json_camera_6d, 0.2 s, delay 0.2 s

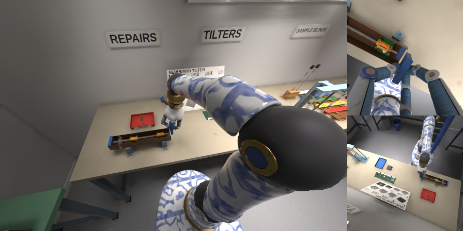R -5 54 596, -8 66 75, 98 -8 18, 6, tips 0 -18 146, 6 5 145, -5 5 146. Base. Head -11 46. Camera 1460, 0 -70 -72
{"arm": {"position": [-0.005, 0.054, 0.596], "rotation": [-0.179, -0.750, 0.637, 0.980, -0.083, 0.179], "gripper": 0.006, "thumb": [0.000, -0.018, 0.146], "index": [0.006, 0.005, 0.145], "middle": [-0.005, 0.005, 0.146]}, "base": [0.000, 0.000, 0.000], "head": [-0.200, 0.798]}

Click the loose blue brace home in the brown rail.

{"arm": {"position": [-0.017, 0.055, 0.597], "rotation": [-0.179, -0.750, 0.636, 0.980, -0.080, 0.182], "gripper": 0.008, "thumb": [0.000, 0.001, 0.137], "index": [-0.015, -0.008, 0.129], "middle": [0.014, -0.011, 0.130]}, "base": [0.000, 0.000, 0.000], "head": [-0.200, 0.798]}
